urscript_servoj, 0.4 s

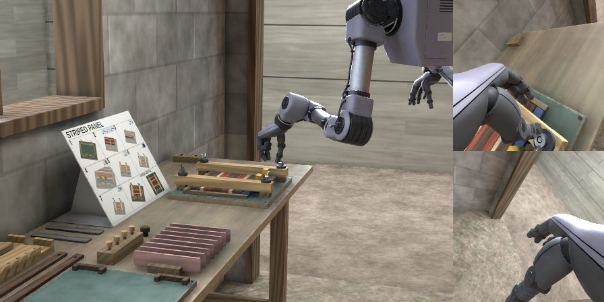R joints 6 20 122 17 -90 10, 480 -338 236, 0 0 -100, 100 0 0, 96, tips 15 -12 123, 26 105 124, 5 106 125, -16 106 122, -40 102 103. L joints -20 14 118 -4 -64 31, 369 363 93, 0 0 -100, -93 -36 0, 39, tips 8 -19 123, 23 -74 125, 5 -74 125, -11 -40 66, -27 -37 59. Torso joints 582. Base. Camera -1736 1396 597, 91 -37 -20, -38 -93 1
servoj([0.1051, 0.3469, 2.1328, 0.2952, -1.5645, 0.1818]) # right
rq_move(0) # right
set_thumb([0.015, -0.012, 0.123]) # right
set_index([0.026, 0.105, 0.124]) # right
set_middle([0.005, 0.106, 0.125]) # right
set_ring([-0.016, 0.106, 0.122]) # right
set_little([-0.040, 0.102, 0.103]) # right
servoj([-0.3524, 0.2485, 2.0565, -0.0785, -1.1232, 0.5348]) # left
rq_move(151) # left
set_thumb([0.008, -0.019, 0.123]) # left
set_index([0.023, -0.074, 0.125]) # left
set_middle([0.005, -0.074, 0.125]) # left
set_ring([-0.011, -0.040, 0.066]) # left
set_little([-0.027, -0.037, 0.059]) # left
set_torso([0.582])
set_base([0.000, 0.000, 0.0000])

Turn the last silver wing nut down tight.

servoj([0.1035, 0.3490, 2.1339, 0.2973, -1.5644, 0.1835]) # right
servoj([-0.3549, 0.2415, 2.1018, -0.0910, -1.1702, 0.5412]) # left
rq_move(162) # left
set_thumb([0.019, -0.023, 0.124]) # left
set_index([0.023, -0.073, 0.125]) # left
set_ring([-0.012, -0.040, 0.066]) # left
set_base([0.000, 0.000, -0.0005])
